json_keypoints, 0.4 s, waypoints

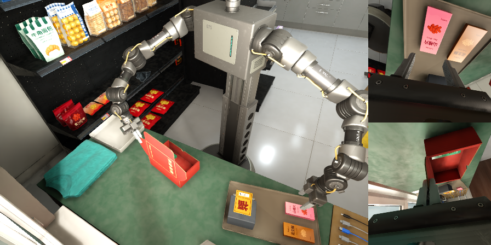R 605 -119 185, -5 63 -78, -100 -9 0, 2. L 260 642 113, 15 -22 -96, 84 54 0, 62. Base. Camera 930 678 1073, -45 -57 -69, -74 67 -6
{"right": {"points": [611.1, -194.3, 278.0, 616.0, -118.0, 184.9, 593.8, -119.9, 184.8]}, "left": {"points": [241.9, 669.0, 229.1, 294.1, 664.2, 113.6, 225.0, 620.1, 113.3]}, "base": [0.0, 0.0, 0.000]}

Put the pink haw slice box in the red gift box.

{"right": {"points": [611.3, -193.9, 278.1, 615.2, -117.7, 184.9, 595.2, -119.5, 184.8]}, "left": {"points": [238.2, 680.9, 223.4, 289.6, 676.1, 107.6, 219.7, 633.1, 107.4]}, "base": [-0.1, 0.0, 0.000]}
